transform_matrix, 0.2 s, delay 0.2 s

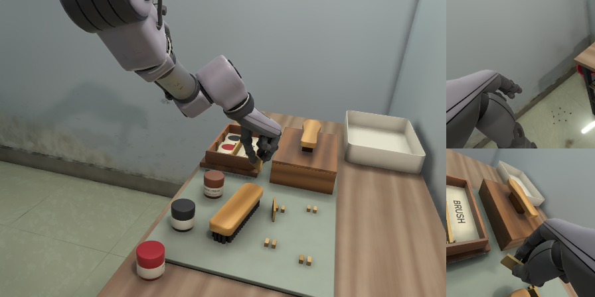R 243 -471 100, 3 -1 -100, 69 -72 3, 0, tips 14 40 124, 21 54 125, 5 54 125, -12 42 56, -28 40 51. L 623 -12 218, 0 0 -100, -100 0 0, 96, tips 15 12 123, 26 -105 124, 5 -106 125, -16 -106 122, -40 -102 103. Base. Camera -520 -649 479, 86 29 -42, 35 -93 7
right matrix: 0.724 0.689 0.028 0.243 0.689 -0.724 -0.008 -0.471 0.015 0.025 -1.000 0.100; gripper: 0.000; thumb: 0.014 0.040 0.124; index: 0.021 0.054 0.125; middle: 0.005 0.054 0.125; ring: -0.012 0.042 0.056; little: -0.028 0.040 0.051
left matrix: 0.000 -1.000 0.001 0.623 -1.000 0.000 0.001 -0.012 -0.001 -0.001 -1.000 0.218; gripper: 0.096; thumb: 0.015 0.012 0.123; index: 0.026 -0.105 0.124; middle: 0.005 -0.106 0.125; ring: -0.016 -0.106 0.122; little: -0.040 -0.102 0.103
base: 0.000 0.000 0.000

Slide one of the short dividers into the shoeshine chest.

right matrix: 0.484 0.874 0.039 0.314 0.875 -0.485 0.005 -0.428 0.023 0.032 -0.999 0.103; thumb: 0.017 0.060 0.116; index: 0.020 0.043 0.120; middle: 0.005 0.046 0.120; ring: -0.011 0.041 0.057; little: -0.027 0.039 0.052
left matrix: 0.000 -1.000 0.000 0.623 -1.000 0.000 0.000 -0.012 0.000 0.000 -1.000 0.218
